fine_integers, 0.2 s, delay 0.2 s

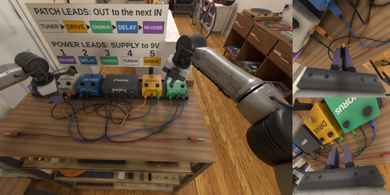R 683 24 157, 8 30 -95, -19 -93 -31, 16. L 519 487 96, -1 -1 -100, -70 -71 1, 9. Base. Camera 237 19 516, 66 16 -73, 23 -97 0
68333,2360,15681,-28188,2941,-678,1640,51864,48734,9613,28926,-11928,-26,940,0,0,0

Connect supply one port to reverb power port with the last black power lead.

68332,2389,15694,-28187,2939,-679,1640,51635,54674,9483,29896,-5233,183,40,-2,-12,3
